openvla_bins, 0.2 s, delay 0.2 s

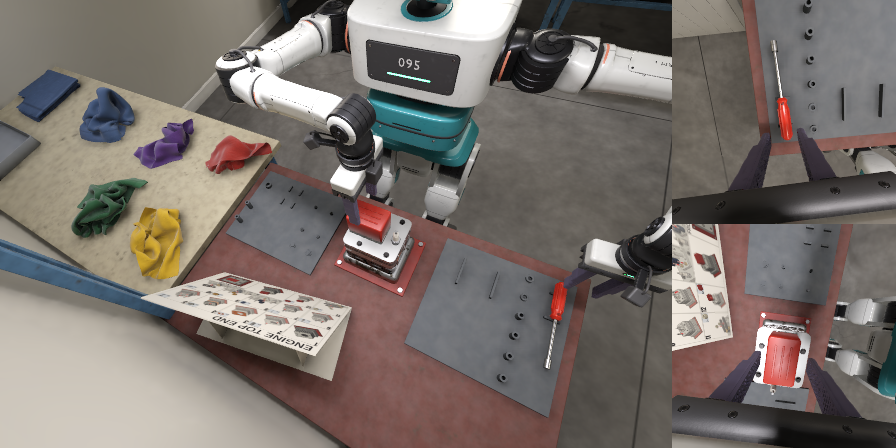R 63 -45 709, 15 46 87, 48 -81 34, 76. L 550 140 683, 15 46 88, -89 -32 32, 44. Base. Camera 866, -15 -46 -88

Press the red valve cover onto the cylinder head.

96 100 133 128 128 128 151 128 128 128 128 128 128 87 128 128 128
